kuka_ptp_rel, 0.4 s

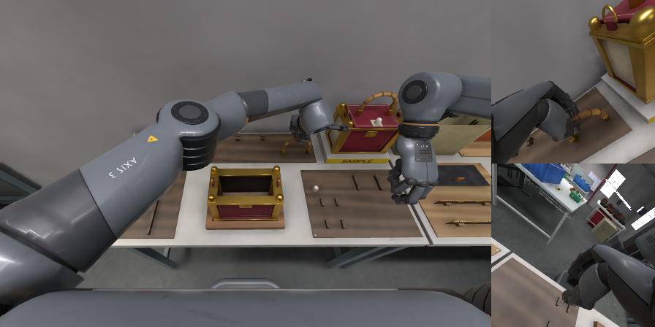R joints 85 96 -104 104 -67 100 17, 357 -371 969, 0 0 -100, -100 0 0, 32, tips 16 23 124, 26 71 124, 6 71 125, -13 40 66. L joints 86 -5 -86 33 -122 58 -110, 620 -200 853, 0 0 -100, -100 -1 0, 7, tips 17 -34 123, 25 -58 124, 6 -58 124, -13 -41 60. Torso joints 661. Base. Head 0 55. Camera 122 0 1405, 57 0 -82, 0 -100 0

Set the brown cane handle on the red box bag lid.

R: GRIP(31.9)
L: PTP_REL {A1 0.44, A2 0.47, A3 0.14, A4 0.72, A5 0.23, A6 0.44, A7 0.07}
L: GRIP(0.0)
L: SET_thumb({thumb_x -0.7, thumb_y 3.1, thumb_z 1.1})
L: SET_index({index_x 0.0, index_y -1.3, index_z 0.8})
L: SET_middle({middle_x 0.0, middle_y -2.0, middle_z 0.2})
L: SET_ring({ring_x 0.0, ring_y -1.0, ring_z -1.8})
